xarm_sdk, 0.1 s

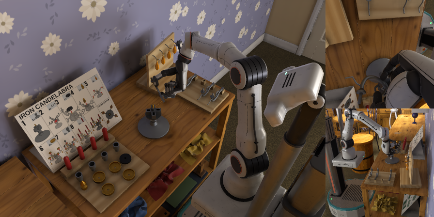R 603 -78 168, 47 78 -42, -49 -17 -86, 20, tips 24 40 155, 24 97 157, 9 64 89, -15 61 80, -32 59 72. Base. Camera -103 727 1154, 44 -53 -72, -76 -65 1
arm.set_servo_cartesian([602.8, -77.8, 167.6, -116.2, 17.5, -39.6])
arm.set_gripper_position(123)
arm.move_thumb(24.1, 39.5, 154.7)
arm.move_index(23.8, 96.9, 156.5)
arm.move_middle(9.0, 64.2, 89.2)
arm.move_ring(-14.5, 61.3, 79.5)
arm.move_little(-31.7, 59.4, 72.2)
base.move(0.0, 0.0, 0.0)

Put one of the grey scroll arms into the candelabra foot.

arm.set_servo_cartesian([606.6, -68.5, 174.4, -107.3, 18.4, -42.9])
arm.set_gripper_position(32)
arm.move_thumb(24.6, 49.9, 151.4)
arm.move_index(25.7, 85.9, 151.6)
arm.move_middle(9.0, 64.3, 89.1)
arm.move_ring(-15.0, 60.9, 79.8)
arm.move_little(-31.1, 59.3, 72.1)
